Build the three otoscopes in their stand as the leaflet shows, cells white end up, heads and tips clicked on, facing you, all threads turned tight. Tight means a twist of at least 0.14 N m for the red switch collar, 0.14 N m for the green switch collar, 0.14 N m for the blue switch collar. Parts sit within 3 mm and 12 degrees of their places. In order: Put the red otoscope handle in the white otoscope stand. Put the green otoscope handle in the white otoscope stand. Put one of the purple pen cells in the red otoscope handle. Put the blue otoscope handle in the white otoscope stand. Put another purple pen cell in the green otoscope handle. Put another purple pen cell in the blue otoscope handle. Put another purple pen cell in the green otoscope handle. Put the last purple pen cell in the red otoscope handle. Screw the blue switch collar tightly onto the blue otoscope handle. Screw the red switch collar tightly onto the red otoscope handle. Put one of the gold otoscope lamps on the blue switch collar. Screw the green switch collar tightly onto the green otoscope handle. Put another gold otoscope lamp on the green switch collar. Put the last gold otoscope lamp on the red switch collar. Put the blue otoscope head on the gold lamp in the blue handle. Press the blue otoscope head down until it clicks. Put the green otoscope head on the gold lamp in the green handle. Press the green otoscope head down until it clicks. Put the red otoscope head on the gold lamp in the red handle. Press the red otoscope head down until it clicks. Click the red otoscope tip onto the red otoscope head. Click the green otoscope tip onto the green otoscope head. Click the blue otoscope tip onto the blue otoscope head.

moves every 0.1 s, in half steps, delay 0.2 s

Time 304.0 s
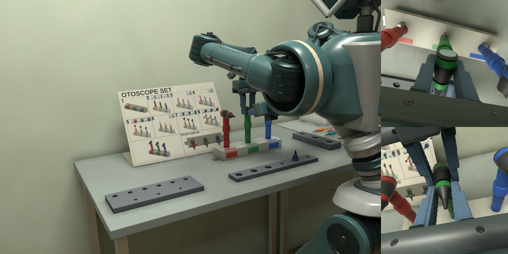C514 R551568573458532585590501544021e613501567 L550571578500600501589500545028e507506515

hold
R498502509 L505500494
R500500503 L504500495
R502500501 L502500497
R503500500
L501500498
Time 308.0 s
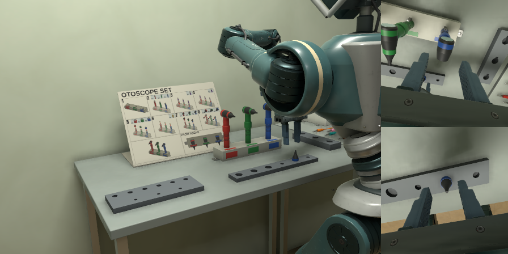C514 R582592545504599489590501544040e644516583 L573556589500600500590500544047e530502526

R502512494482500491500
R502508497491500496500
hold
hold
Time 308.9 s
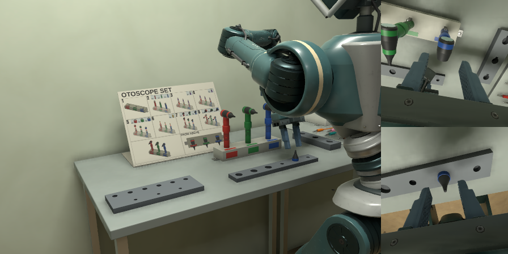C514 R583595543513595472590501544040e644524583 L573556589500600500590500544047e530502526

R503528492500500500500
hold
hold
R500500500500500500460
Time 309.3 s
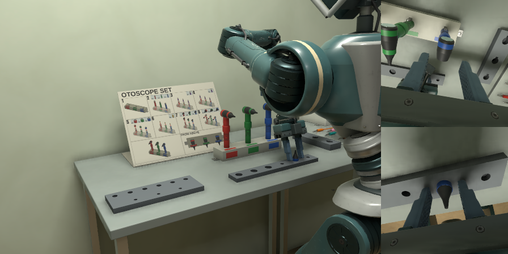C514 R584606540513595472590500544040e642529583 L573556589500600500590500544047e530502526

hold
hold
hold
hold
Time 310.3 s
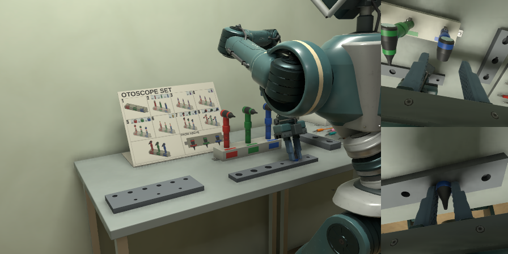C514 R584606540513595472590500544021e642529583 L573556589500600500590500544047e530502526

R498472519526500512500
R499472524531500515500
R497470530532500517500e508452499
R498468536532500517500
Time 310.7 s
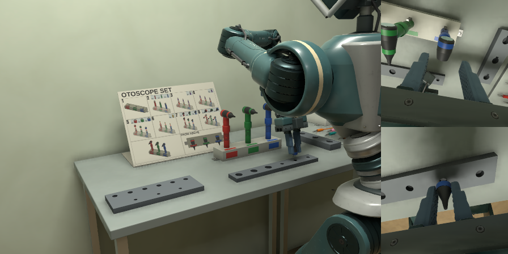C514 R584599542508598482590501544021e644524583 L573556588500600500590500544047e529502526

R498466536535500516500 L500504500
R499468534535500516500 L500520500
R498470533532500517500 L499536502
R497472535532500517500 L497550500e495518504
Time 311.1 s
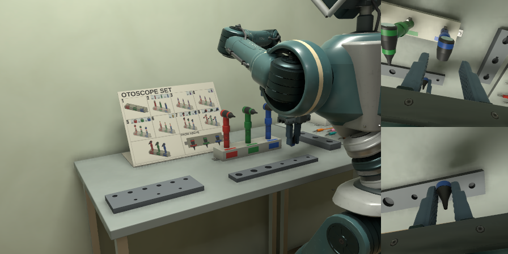C514 R584593549496600506590501544021e646514583 L573556588500600500590500544047e529502526

R498472533534500515500 L498554499e496518505
R496470532534500515500 L500550500
R495468534532500517500 L500542500500500500460
R493470532534500518500 L500524500500500500460
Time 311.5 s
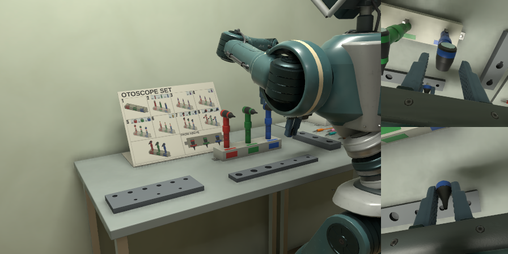C514 R583586556485594530590500544021e648509582 L572566588500600500590500544047e528506527

R493472532534500518500 L502508501500500500460
R492472531532500517500 L500500500500500500467
R492472531532500517500
R492472531532500517500
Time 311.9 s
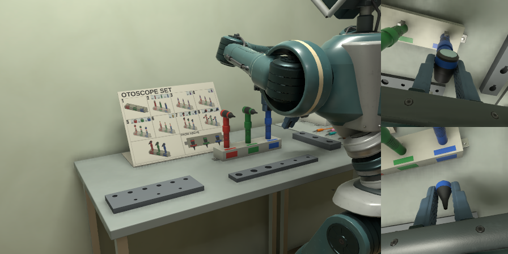C514 R582580563474581552590500545021e647505581 L573571588500600500590500544028e528508527

R490474530534500518500e476492495
R489474532535502516500
R487474530534502515500
R489476529531500515500
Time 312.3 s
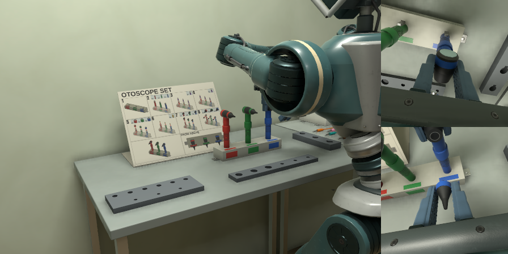C514 R580574570465563570589501545021e644504580 L573571588500600500590500544027e528508527

R488478526531500515500
R492482521525500514500
R492488514518500509500
R497494508509500504500
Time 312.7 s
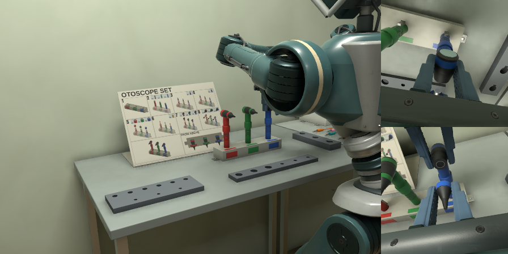C514 R578569576460540582590500544021e638504579 L573571588500600500590500544027e528508527

R498498503503500502500
hold
hold
hold
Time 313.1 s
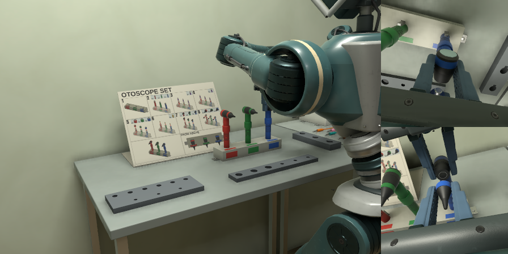C514 R577567578458531585590501544021e636505579 L572571588500600500590500544027e528508527

R494504511
R489506522
R489504524
R491500518
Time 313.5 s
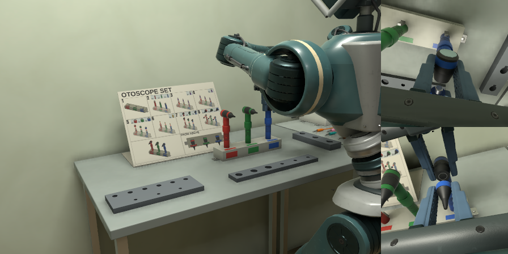C514 R576568579458531585590501544021e636505579 L572571588500600500590500544027e528508527

R492500514
R493500512 L501500498
R495502514 L502500497
R494502515 L504500495
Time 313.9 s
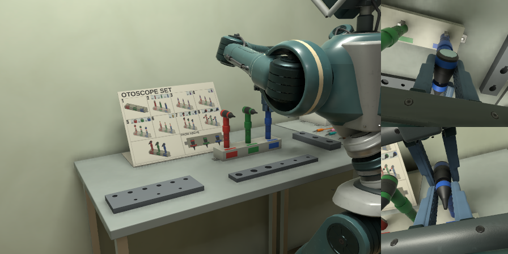C514 R574568583458531585590501544021e637505579 L572571588500600500590500544027e528508527

R494502515 L505500494
R496502512
hold
hold
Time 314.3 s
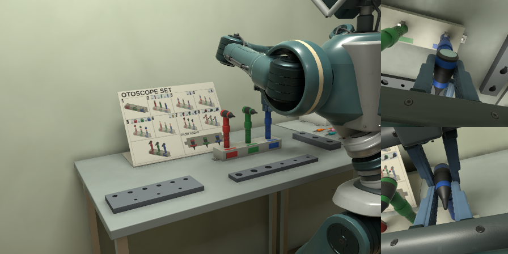C514 R573568585457531585590501545021e638504579 L572571588500600500589500545027e528508527

R500502507 L505500494
R500502503 L502500497
R503502500
R502502497 L501500498
L500500500
L499500502500500500500
hold
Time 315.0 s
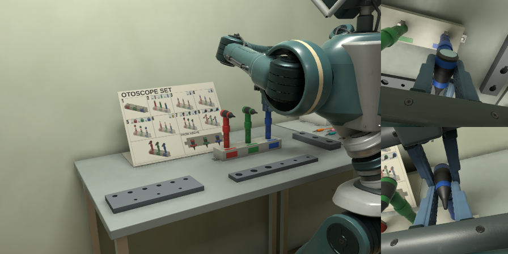C514 R574568584458531585590501544021e638504579 L573571588500600500590500544027e528508527

hold
R501502498498500499519 L499500502500500500519
hold
L500500500
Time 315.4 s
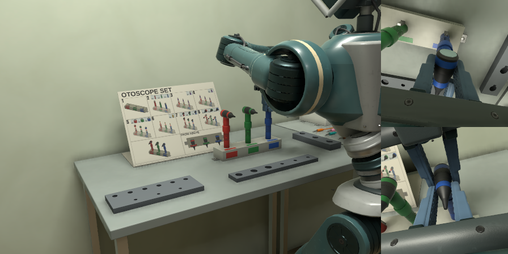C514 R574568584458531585590501544021e638504579 L573571588500600500590500544029e528508527

hold
hold
hold
hold
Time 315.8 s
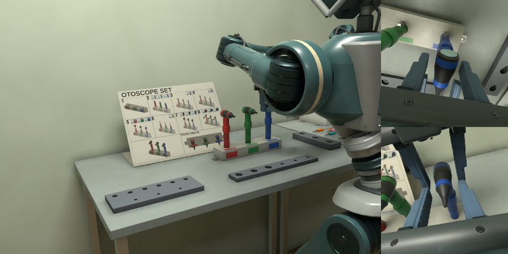C514 R574568584458532585590501544040e638504579 L573571588500600500590500544046e528508527

hold
R510500480 L500472500
R520502460 L497444498
R522514454489500494500 L481426488
R519526462477500488500 L460424477
R518536466469500485500 L432438467
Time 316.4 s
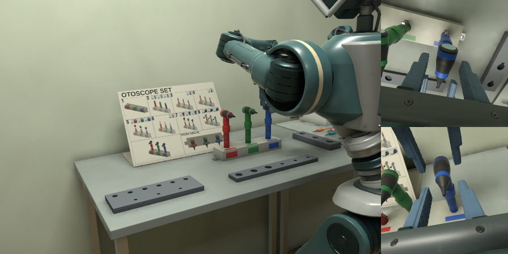C514 R577569579458532585590501544040e637505579 L572564588500600500590500544046e528506527

R518542466468500483500 L418454459
R515542466469500485500 L426472462
R514538471471500486500 L446480472
R511530478476500489500 L474490485
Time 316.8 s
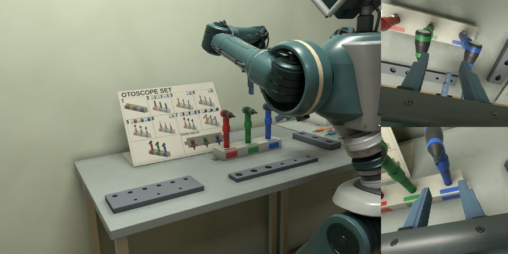C514 R580576571463554575590500544040e639507580 L558552581500600500590500544046e517499520

R509522484482500491500 L492496494
R504510491
R502504497497500498500
hold
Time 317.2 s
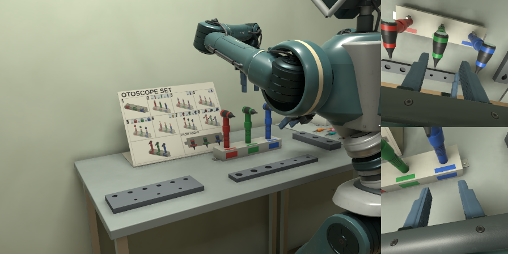C514 R582582567467568566590501544040e642508581 L553550578500600500590500544046e511497515

R499500502
hold
hold
hold
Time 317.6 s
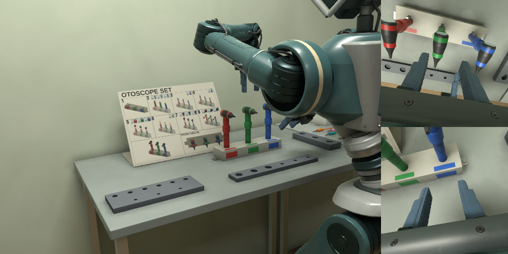C514 R582582567468569565590501544040e642508581 L553550578500600500590500544046e511497515

hold
hold
hold
hold
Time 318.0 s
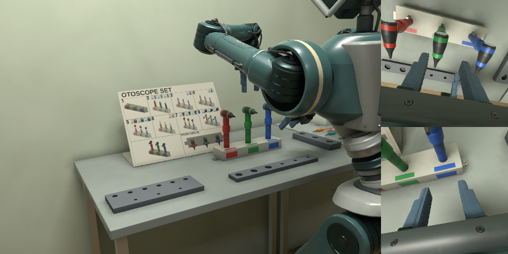C514 R582582567468568565590501544040e642508581 L553550578500600500590500544046e511497515

hold
hold
hold
hold
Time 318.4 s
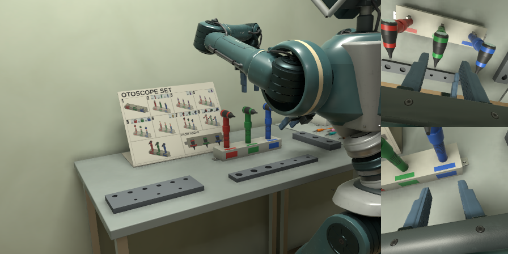C514 R582582567468568565590501544040e642508581 L553550578500600500590500544046e511497515

done
